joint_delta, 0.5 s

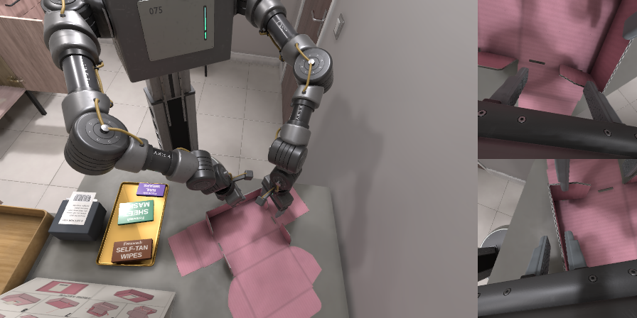R joints 82 10 -120 85 -28 2 75, 514 26 88, 2 50 -86, 100 -2 1, 24. L joints 85 3 -125 62 -57 12 63, 590 113 77, -2 0 -100, -100 2 2, 84. Torso joints 865. Base. Camera 832 -240 874, -47 35 -81, 49 87 9

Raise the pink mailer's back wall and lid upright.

R459452483424521513490476 L495503500505509484504499 T499 B500500500
